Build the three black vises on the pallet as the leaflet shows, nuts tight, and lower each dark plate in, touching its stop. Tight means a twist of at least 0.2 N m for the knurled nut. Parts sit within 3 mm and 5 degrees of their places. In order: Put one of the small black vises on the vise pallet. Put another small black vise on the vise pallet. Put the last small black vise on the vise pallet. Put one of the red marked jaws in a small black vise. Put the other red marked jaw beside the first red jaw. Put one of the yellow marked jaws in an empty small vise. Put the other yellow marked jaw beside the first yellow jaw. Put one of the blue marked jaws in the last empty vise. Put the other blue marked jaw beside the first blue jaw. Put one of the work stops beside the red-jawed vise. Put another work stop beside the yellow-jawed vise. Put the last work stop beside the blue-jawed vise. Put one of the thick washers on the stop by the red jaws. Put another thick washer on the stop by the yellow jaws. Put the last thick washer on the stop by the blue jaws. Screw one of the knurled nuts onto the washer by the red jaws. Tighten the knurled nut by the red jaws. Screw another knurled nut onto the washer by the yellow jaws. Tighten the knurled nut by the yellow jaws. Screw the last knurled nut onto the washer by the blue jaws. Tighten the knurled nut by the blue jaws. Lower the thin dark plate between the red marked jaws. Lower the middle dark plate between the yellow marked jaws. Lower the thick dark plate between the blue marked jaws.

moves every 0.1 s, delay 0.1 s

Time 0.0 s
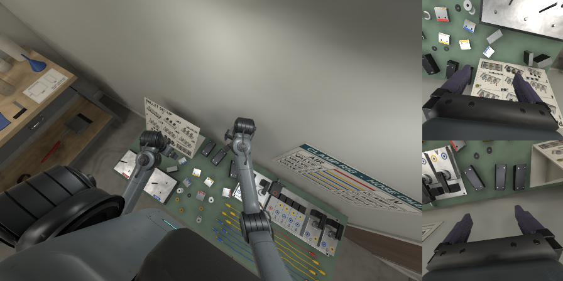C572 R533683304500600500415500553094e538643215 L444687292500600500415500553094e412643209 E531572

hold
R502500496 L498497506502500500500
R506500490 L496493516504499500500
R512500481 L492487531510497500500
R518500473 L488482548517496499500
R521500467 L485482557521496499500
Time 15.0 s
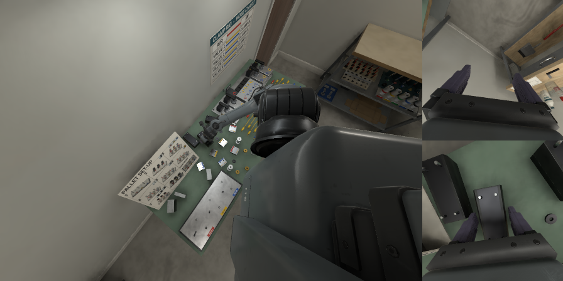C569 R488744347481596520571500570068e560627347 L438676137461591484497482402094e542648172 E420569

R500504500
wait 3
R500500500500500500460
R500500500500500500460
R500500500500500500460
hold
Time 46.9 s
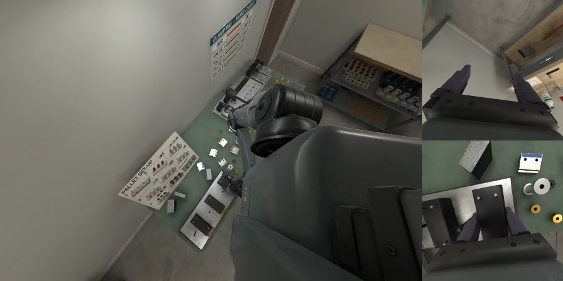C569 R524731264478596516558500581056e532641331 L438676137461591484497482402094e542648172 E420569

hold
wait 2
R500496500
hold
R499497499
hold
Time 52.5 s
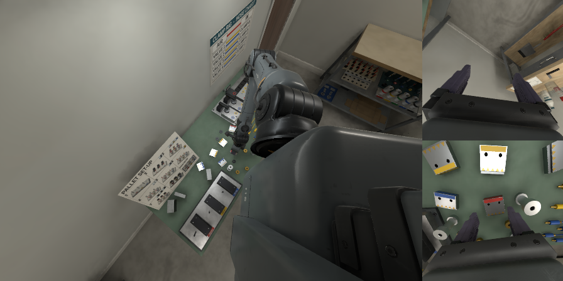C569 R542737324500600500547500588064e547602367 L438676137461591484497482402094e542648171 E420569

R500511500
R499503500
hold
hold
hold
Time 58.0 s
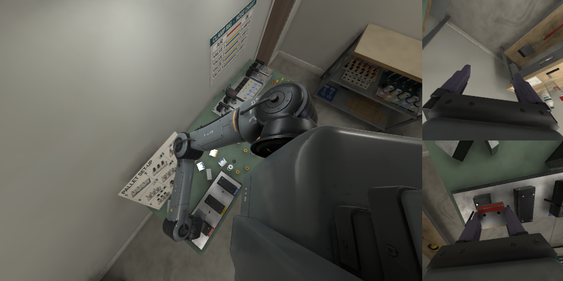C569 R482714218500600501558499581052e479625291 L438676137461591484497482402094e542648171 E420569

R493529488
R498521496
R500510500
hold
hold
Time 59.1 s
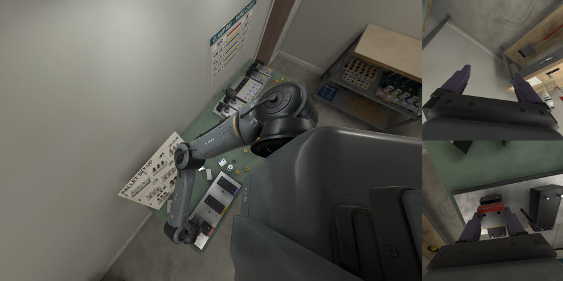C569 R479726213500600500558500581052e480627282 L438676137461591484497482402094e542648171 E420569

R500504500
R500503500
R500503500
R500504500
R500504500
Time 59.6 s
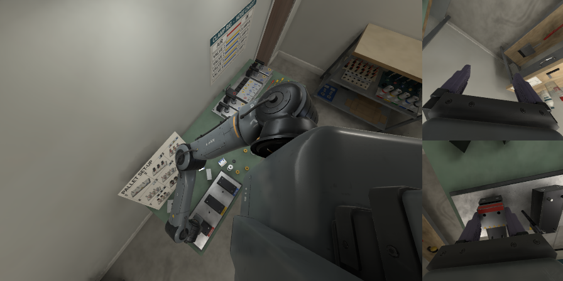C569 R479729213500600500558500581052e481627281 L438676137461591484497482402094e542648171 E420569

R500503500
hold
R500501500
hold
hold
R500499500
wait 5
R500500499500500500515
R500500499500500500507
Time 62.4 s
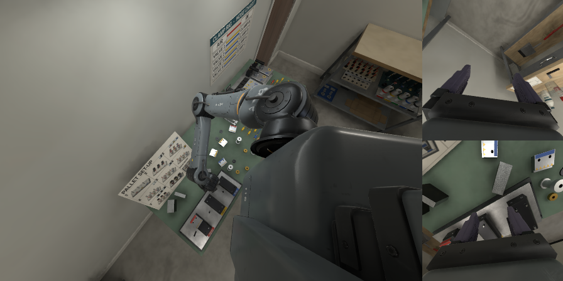C569 R501719269500600500586500551064e498621340 L438676137461591485497482402094e542648172 E420569

R523504558500516500500
R524503558500516500500
R524503558500516500500e543467539
R524503558500517500500e541465533
R523503558500517500500
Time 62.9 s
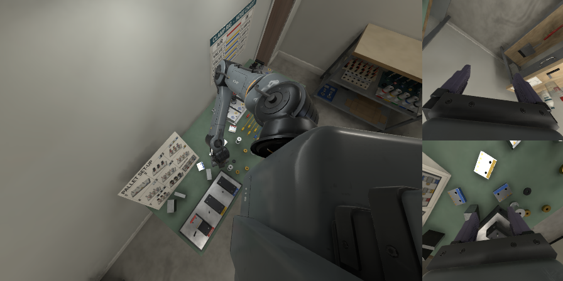C569 R514721301500600500598500522064e521604364 L438676137461591485497482402094e542648172 E420569

R524503558500516500500
R524504558500515500500
R523504558500515500500
R523503558500514501500
R523503558500513501500
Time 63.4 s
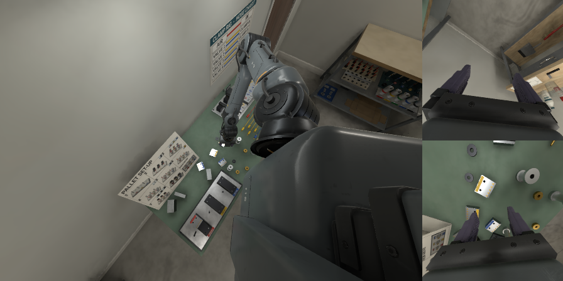C569 R527723334500600500600500492064e541588372 L438676137461591485497482402094e542648172 E420569

R524503558500512500500
R522507555500511500500
R521513552500509500500
R518522544500506500500
R513533531500503500500e484526495
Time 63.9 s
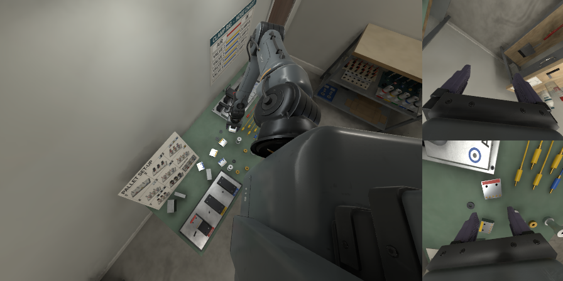C569 R538728362500600500597500475064e547583373 L438676137461591485497482402094e542648171 E420569

R507536517
R501529507
R502518502
R500508500
hold
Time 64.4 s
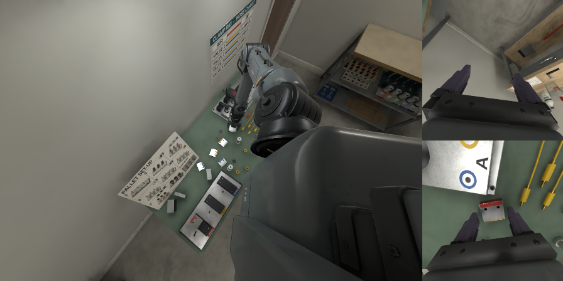C569 R541742368500600500596500473064e540597369 L438676137461591484497482402094e542648171 E420569

hold
hold
R501501500
R501503500
R501504500
R501504500
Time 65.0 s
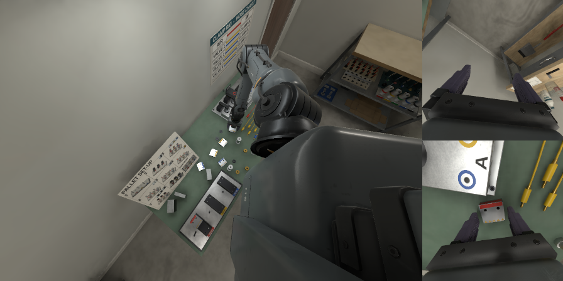C569 R541744368500600500596500473064e540598369 L438676137461591484497482402094e542648171 E420569

R500505501
R500505500
R500505499
R500505500
R500505501
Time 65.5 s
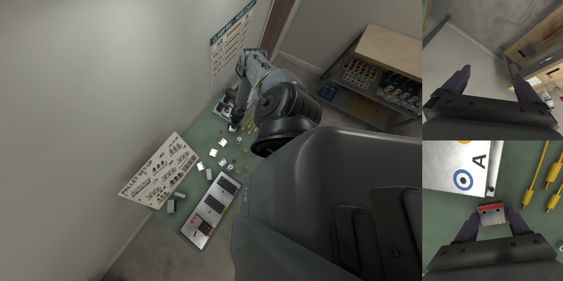C569 R541746368500600500596500473064e539601368 L438676137461591484497482402094e542648171 E420569

R500505500
hold
R499501500
hold
hold
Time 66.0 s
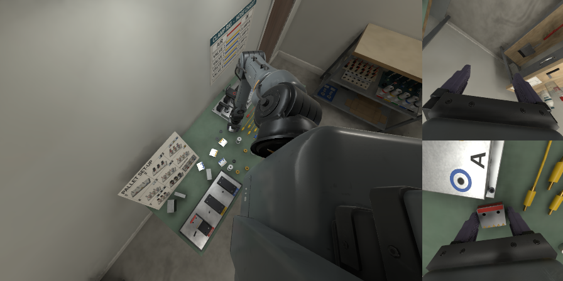C569 R541748368500600500596500473064e538602367 L438676137461591484497482402094e542648171 E420569

hold
R500500500500501500460
R500500500500501500460
R500500500500500500460
hold
hold
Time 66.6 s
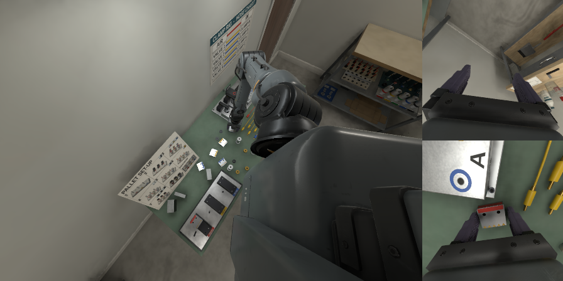C569 R541748368500600500596500473052e538602367 L438676137461591484497482402094e542648171 E420569

R501500500500500500460
R501500500500500500490
R501500500500500500490
R501500500500500500490
Re508500500
Re514500500
Re514500499
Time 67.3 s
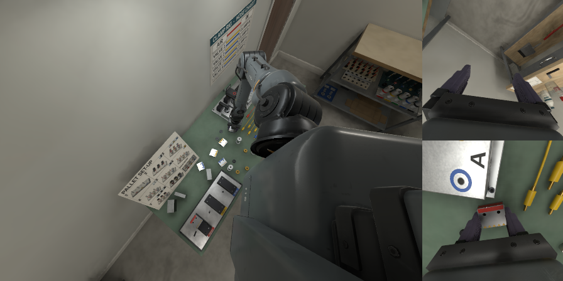C569 R541748368500600500596500472052e542602367 L438676137461591484497482402094e542648171 E420569

R500500500e513501499
Re513501499
Re512501499
Re512501498
Re511502498
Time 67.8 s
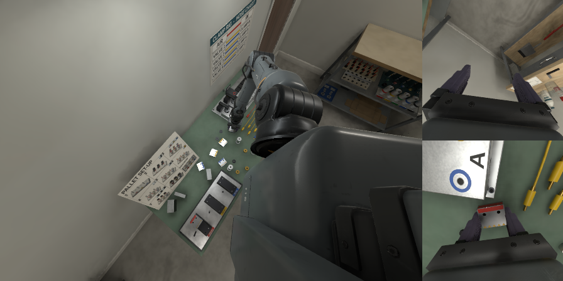C569 R541748368500600500596500473052e548603366 L438676137461591485497482402094e542648171 E420569

Re512502497
Re513502497
Re512503497
Re511503497
Re512503496
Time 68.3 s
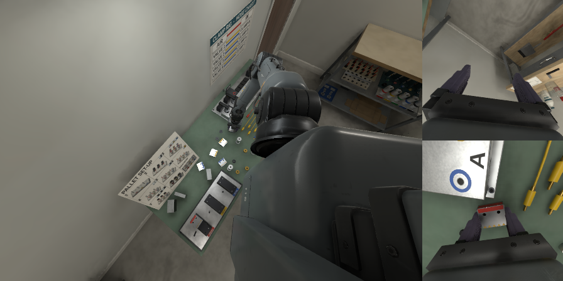C569 R541748368500600500596500473052e555604365 L438676137461591485497482402094e542648171 E420569

Re513504495
Re514504494
Re514505494
Re513505494
Re513506493
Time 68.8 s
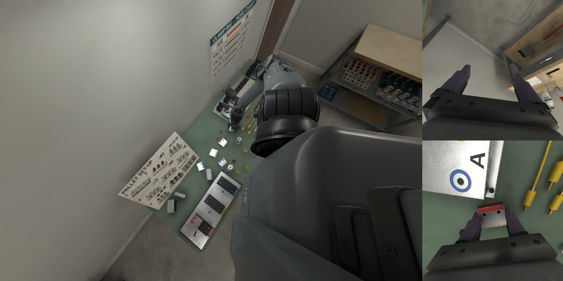C569 R541748368500600500596500473052e563606362 L438676137461591484497482402094e542648171 E420569

Re514506492
R500492500
R500481500
R497466497500502500500
R495452488500504500500
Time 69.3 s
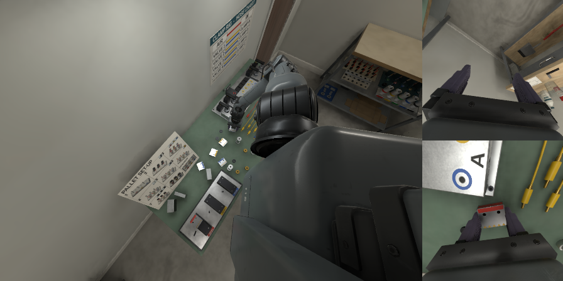C569 R541742368500600500596500472052e566599364 L438676137461591484497482402094e542648171 E420569

R491453472500507500500
R487462457499511500500
R484475446499515500500
R483486443500517500500
R482492440499519500500
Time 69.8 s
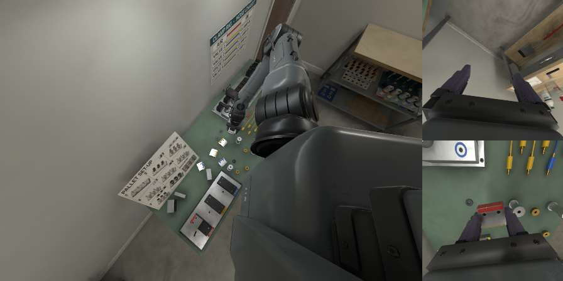C569 R535722347500600501588500453052e562586370 L438676137461591484497482402094e542648171 E420569

R482492440499520500500
R481492441500521500500e521537479
R482493441500522500500
R482493440500523500500
R481492441500523500500
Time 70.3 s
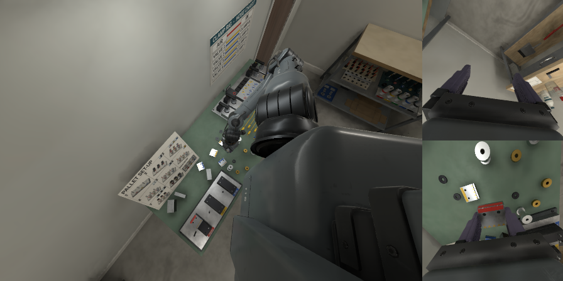C569 R525718314500600501562500422052e572607357 L438676137461591484497482402094e542648171 E420569

R481492440499524500500
R482493440499524501500
R482493440500524501500
R482492440500525500500
R481492440500524500500
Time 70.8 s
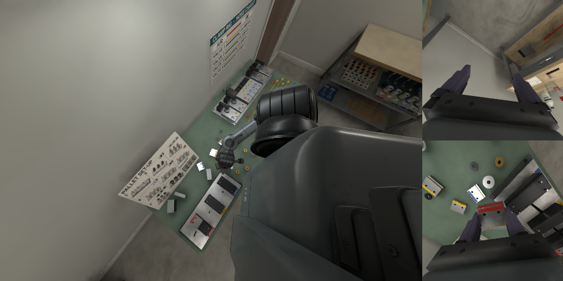C569 R516715284500600500525500403052e577627336 L438676137461591484497482402094e542648171 E420569

R482492441500523500500
R482492441499523500500
R482492441499522500500
R482492440500520500500
R482492441500519501500
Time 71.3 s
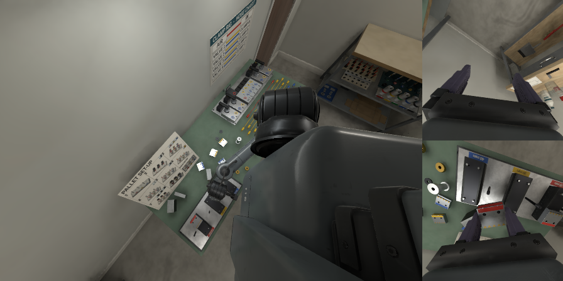C569 R505711247500600500476501403052e561646312 L438676137461591484497482402094e542648171 E420569

R482492441499518501500
R482493441499517500500
R483499443499515500500
R484507447500512500500
R487521459500507500500
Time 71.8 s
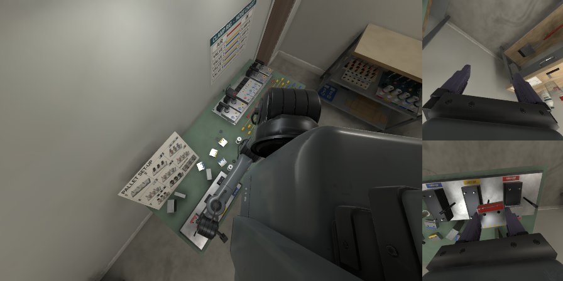C569 R495709215500600500446500416052e540651289 L438676137461591484497482402094e542648171 E420569

R491534472499503500500
R496534487
R499526495
R500515499
hold
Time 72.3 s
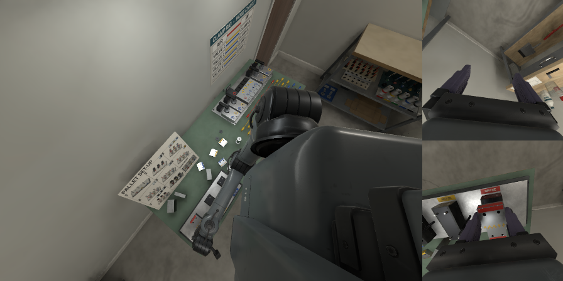C569 R492725204500600500442500418052e534651282 L438676137461591484497482402094e542648171 E420569

hold
hold
hold
R500500500500501500500
R500501500
R500503500
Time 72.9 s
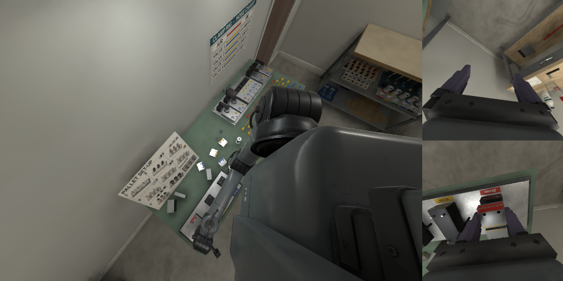C569 R492726204500600500442500419052e534651282 L438676137461591484497482402094e542648171 E420569

R500503500
R500503500
R500504500
R500504501
R500503501
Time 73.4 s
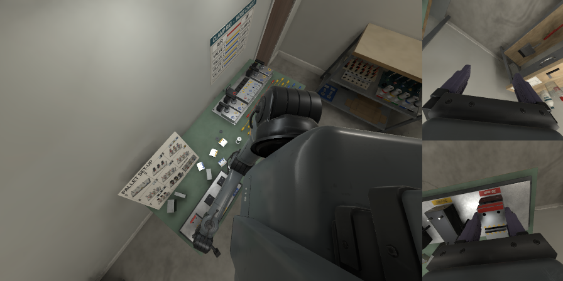C569 R492728204500600500441500419052e533651281 L438676137461591484497482402094e542648171 E420569

R500503501
R500502501
hold
hold
R500499500
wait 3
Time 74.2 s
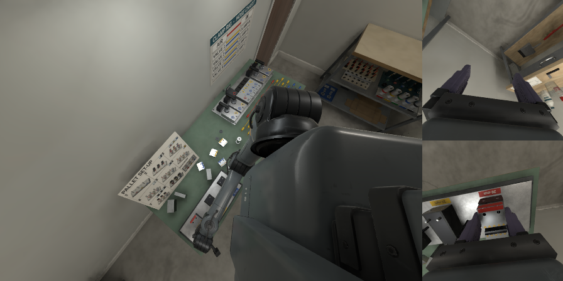C569 R492729204500600500441500419052e533651281 L438676137461591484497482402094e542648171 E420569

R500500500500500500514
R500500500500500500507
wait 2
R500498500
R500490501
R501479503
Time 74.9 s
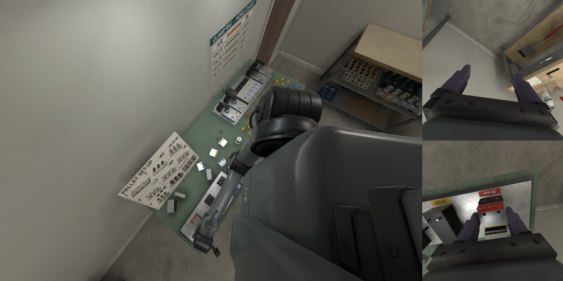C569 R492728204500600500441500419059e533651281 L438676137461591484497482402094e542648171 E420569

R502466510500499500500
R502459521
R504471539501498500500
R506487554501497500505
R507500562500497500500
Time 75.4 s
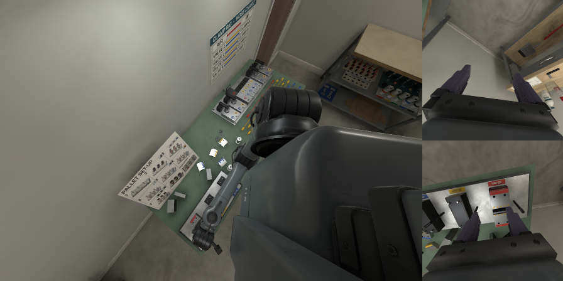C569 R493712217500600500444500417059e544651295 L438676137461591485497482402094e542648172 E420569

R507506563500496500500
R507509562501496500500
R507509562501496500500
R507508561500495500500
R507508561500495500500
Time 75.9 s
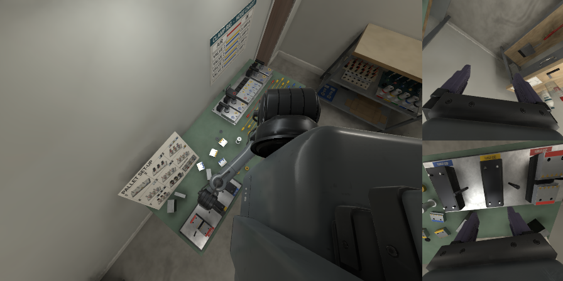C569 R497715251500600500450500413064e566645311 L438676137461591485497482402094e542648172 E420569

R506509561501496500500
R505508561501496500500e530488493
R505508561501496500500e525491486
R506508562501496500500e518494481
R507509562500496500500e510498482
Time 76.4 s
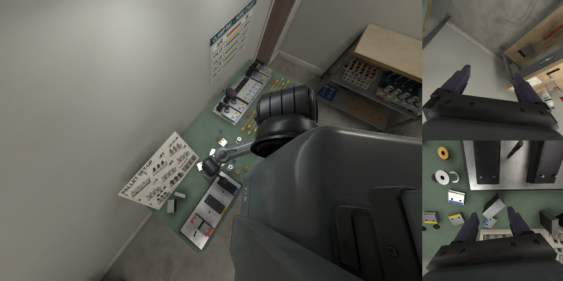C569 R500720285500600500458500409064e583638305 L438676137461591485497482402094e542648172 E420569

R507510561500497500500
R506515557501497500500
R505523549
R503533537501499500500
R502538523
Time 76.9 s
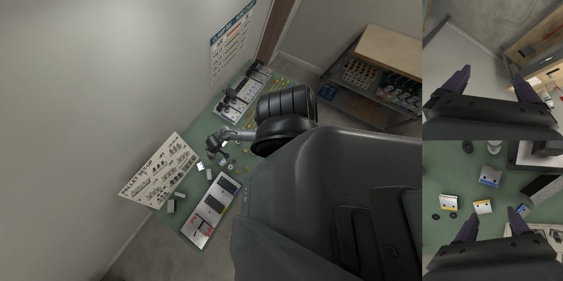C569 R504730316500600500463500407064e580639309 L438676137461591485497482402094e542648171 E420569

R501532511
R501523503
R500511500
R500503499
R500500500
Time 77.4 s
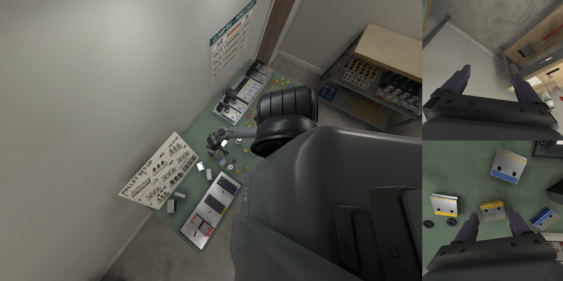C569 R504743320500600500463500407064e577639313 L438676137461591484497482402094e542648171 E420569

hold
R500500500
R500502500
R500504499
R500504499
R500504500
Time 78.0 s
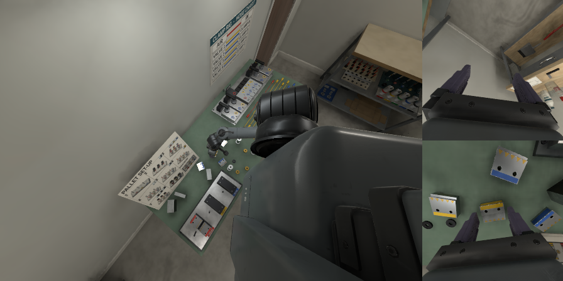C569 R504744320500600500463500407064e577639314 L438676137461591484497482402094e542648171 E420569

R500505500
R500505500
R500505500
R500505500
R500505500
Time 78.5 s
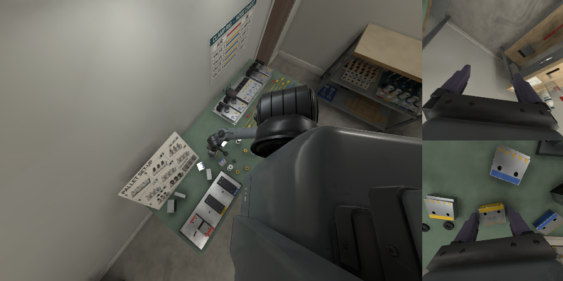C569 R504747320500600500463500407064e575640314 L438676137461591484497482402094e542648171 E420569

R500504500
R500502500
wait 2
R500500500500500500460
R500500500500500500460
R500500500500500500460
hold
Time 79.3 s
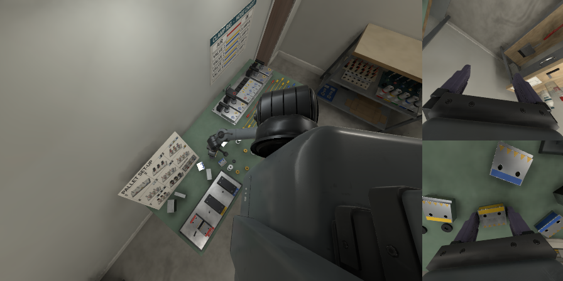C569 R504748320500600500463500407064e575640314 L438676137461591484497482402094e542648171 E420569

R500500500500500500460
R500500500500500500490
R500498500500500500490
R500489500500500500490
R500477497
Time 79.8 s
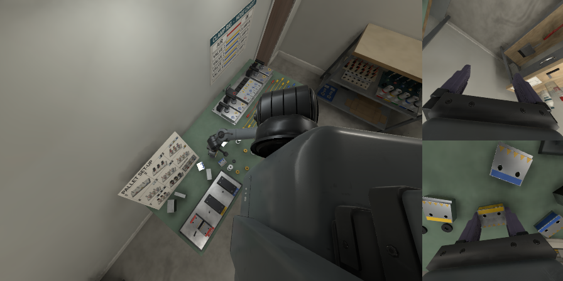C569 R504746319500600500463500407052e576640314 L438676137461591484497482402094e542648171 E420569

R501463490500501500500
R501453479499502500500
R503455465500503499500
R504464453500504499500
R504475444500505500500
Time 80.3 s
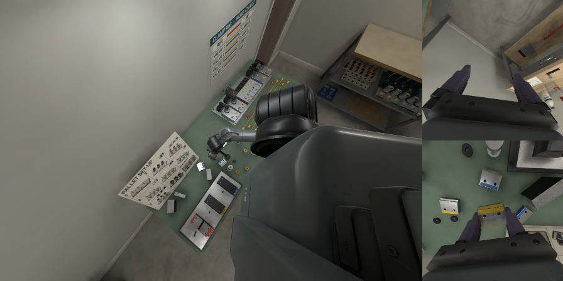C569 R506724304500600500459500409052e586637302 L438676137461591484497482402094e542648171 E420569

R504483441500505500500
R505485441500505500500
R504485439499505501500
R505485438499505501500
R506485438499506500500
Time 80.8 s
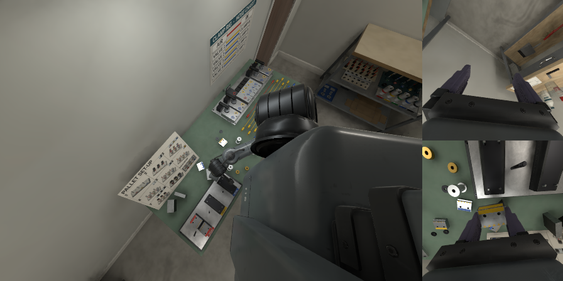C569 R508716271500600500450500413052e581635319 L438676137461591484497482402094e542648171 E420569

R506485439499505500500
R506487438499504500500
R505493440500504499500
R504502443500503499500
R503519455499502500500
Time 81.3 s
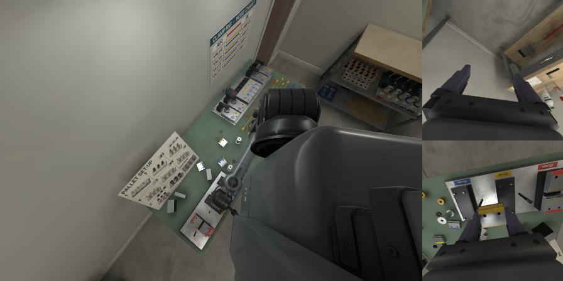C569 R512712239500600501442501418052e555646317 L438676137461591484497482402094e542648171 E420569

R502531471
R501530486
R500522494
R499511498
hold
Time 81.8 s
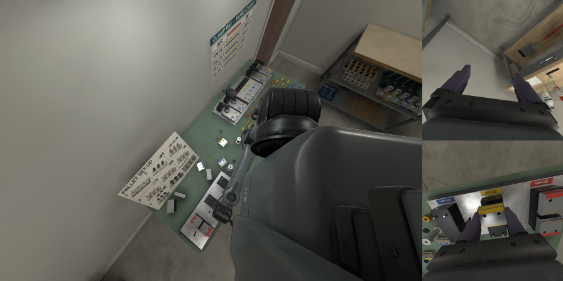C569 R512725231500600500442500419052e550648310 L438676137461591484497482402094e542648171 E420569

R500499500
R500499500
hold
hold
R500500500
R500502500
